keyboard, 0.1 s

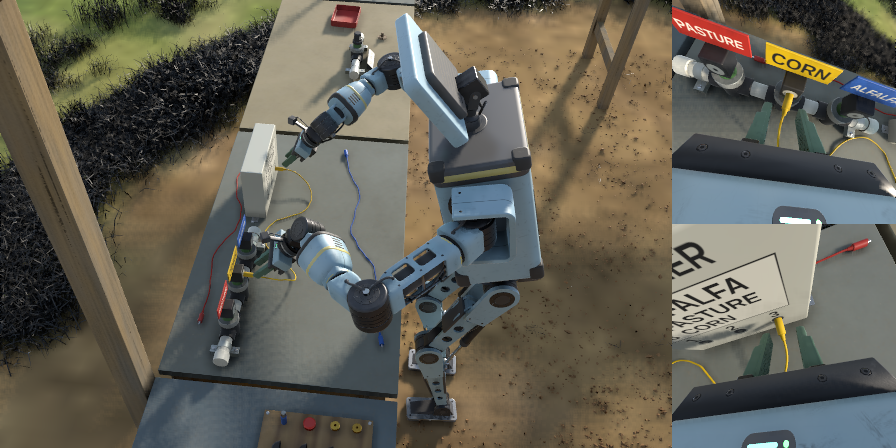R -146 1449 1677, -61 79 10, 19 2 98, 34. L -197 1394 1150, -67 74 1, 1 -1 100, 34. Base. Camera 1540, 1 73 69, 100 -1 0

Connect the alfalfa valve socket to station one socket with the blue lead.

R> d11 r6 w5 e4 L> d16 r1 s7 q4 l1
